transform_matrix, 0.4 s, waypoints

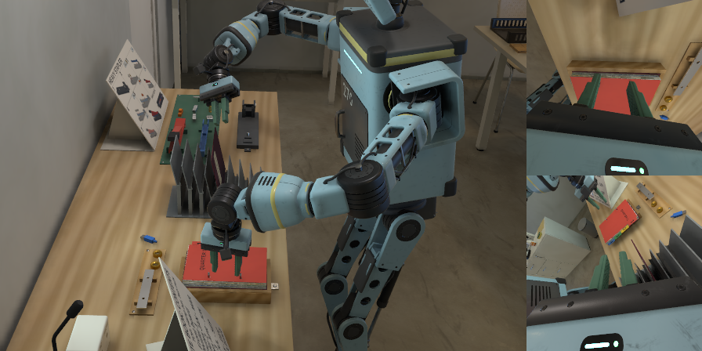R 443 -97 1082, 5 83 -56, 83 -35 -45, 18. L 478 360 906, -2 -15 -99, 94 -35 3, 45. Base. Camera 633 1624 1916, -16 -85 -51, -99 16 4
right matrix: 0.563 0.825 0.050 0.443 0.436 -0.347 0.830 -0.097 0.702 -0.445 -0.555 1.082; gripper: 0.018
left matrix: 0.348 0.937 -0.025 0.478 0.926 -0.347 -0.147 0.360 -0.146 0.028 -0.989 0.906; gripper: 0.045
base: 0.000 0.000 0.000

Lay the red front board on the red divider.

right matrix: 0.285 0.957 -0.048 0.456 0.707 -0.176 0.684 -0.237 0.647 -0.229 -0.728 1.064
left matrix: 0.348 0.937 -0.025 0.478 0.926 -0.347 -0.146 0.359 -0.146 0.028 -0.989 0.906
